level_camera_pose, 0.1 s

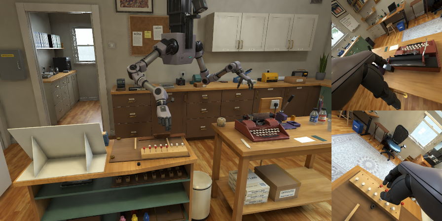R 4 465 1124, 1 100 1, 25 1 -97, 19, tips 15 30 124, 22 64 125, 5 64 125, -11 40 66, -27 38 60. L 715 353 1790, 0 100 0, -76 0 65, 96, tips 15 12 123, 26 -105 124, 5 -106 125, -16 -106 122, -40 -102 103. Base. Camera 1478, 0 30 95, 100 1 0
R501616531501600501525501403019t500500500i500500500m500500500r500500500l500500500 L679588698500600500424500565096t500500500i500500500m500500500r500500500l500500500 B500500500

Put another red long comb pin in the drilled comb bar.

R501617528501600501523501403019m500501500r500499499l500500499
